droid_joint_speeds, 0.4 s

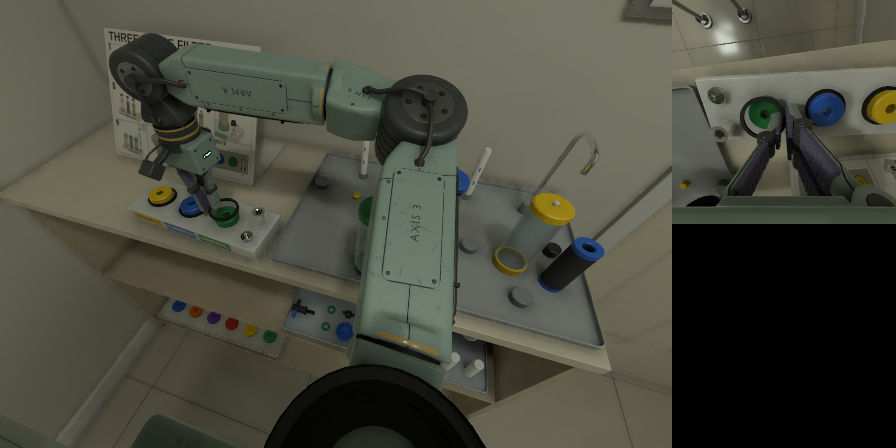R joints 1 108 -83 98 -71 94 -74, 545 387 926, 0 0 -100, 12 99 0, 4. Torso joints 600. Base. Head 18 49. Camera 230 24 1327, 62 20 -75, 31 -95 0

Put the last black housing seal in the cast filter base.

[0.00, -0.02, -0.03, 0.02, -0.03, -0.03, 0.01, 1.00, 0.000, 0.000, 0.000, 0.000, 0.00, 0.00]
